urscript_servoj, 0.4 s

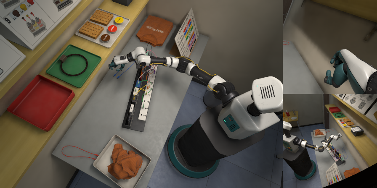R joints 25 70 76 69 -39 2, 546 -675 281, 52 -5 -85, 82 -24 51, 13, tips 17 27 106, 17 67 108, 6 43 74, -10 40 66, -22 39 59. Torso joints 342. Base. Camera 694 61 1352, -20 -40 -89, -91 42 2
servoj([0.4361, 1.2268, 1.3269, 1.1988, -0.6860, 0.0306])
rq_move(220)
set_thumb([0.017, 0.027, 0.106])
set_index([0.017, 0.067, 0.108])
set_middle([0.006, 0.043, 0.074])
set_ring([-0.010, 0.040, 0.066])
set_little([-0.022, 0.039, 0.059])
set_torso([0.342])
set_base([0.000, 0.000, 0.0000])

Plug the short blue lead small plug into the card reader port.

servoj([0.3723, 1.2965, 1.3615, 1.2498, -0.6191, 0.0792])
set_middle([0.006, 0.044, 0.074])
set_torso([0.298])
set_base([0.000, 0.000, 0.0003])
